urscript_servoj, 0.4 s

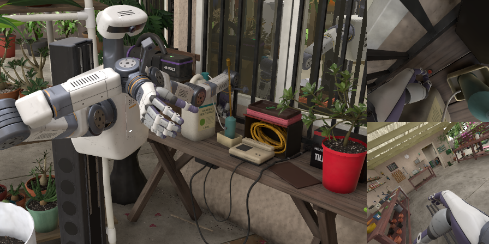R joints 11 105 26 138 -128 94 -27, 454 -407 547, 94 2 -35, 4 -100 7, 96, tips 15 -12 123, 21 106 124, 4 106 125, -13 107 122, -28 104 102. L joints 24 61 55 32 -2 -101 -3, 199 794 89, -32 -59 -74, -15 -74 66, 0, tips 33 -78 94, 28 -110 121, 5 -40 64, -10 -37 59, -22 -38 54. Torso joints 539. Base. Camera 783 -1313 897, -32 88 -35, 94 35 2
servoj([0.1961, 1.8386, 0.4547, 2.4140, -2.2308, 1.6477, -0.4659]) # right
rq_move(0) # right
set_thumb([0.015, -0.012, 0.123]) # right
set_index([0.021, 0.106, 0.124]) # right
set_middle([0.004, 0.106, 0.125]) # right
set_ring([-0.013, 0.107, 0.122]) # right
set_little([-0.028, 0.104, 0.102]) # right
servoj([0.4260, 1.0698, 0.9562, 0.5670, -0.0347, -1.7593, -0.0514]) # left
rq_move(255) # left
set_thumb([0.033, -0.078, 0.094]) # left
set_index([0.028, -0.110, 0.121]) # left
set_middle([0.005, -0.040, 0.064]) # left
set_ring([-0.010, -0.037, 0.059]) # left
set_little([-0.022, -0.038, 0.054]) # left
set_torso([0.539])
set_base([0.000, 0.000, 0.0000])

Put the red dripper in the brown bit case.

servoj([0.4179, 1.0409, 0.9581, 0.5457, -0.0346, -1.7129, -0.0356]) # left
set_thumb([0.032, -0.078, 0.095]) # left
set_ring([-0.010, -0.038, 0.059]) # left
set_base([0.000, 0.000, 0.0004])
